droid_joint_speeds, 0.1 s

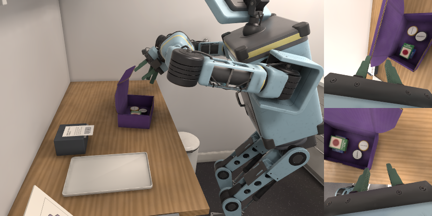R joints 95 47 -62 112 67 -91 30, 540 -213 952, 33 11 -94, 46 -89 6, 44. L joints 126 18 -91 110 50 -87 5, 561 8 1062, 76 -6 -65, -65 -5 -75, 39. Torso joints 410. Base. Camera 417 1021 1409, 4 -89 -45, -100 -6 4

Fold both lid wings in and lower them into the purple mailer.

[0.36, -0.02, 0.10, -0.57, 0.64, -0.32, -1.68, 0.55, -0.12, 0.44, 0.39, -0.48, 1.14, 0.27, -0.91, 0.61, 0.000, 0.000, 0.000, 0.00]
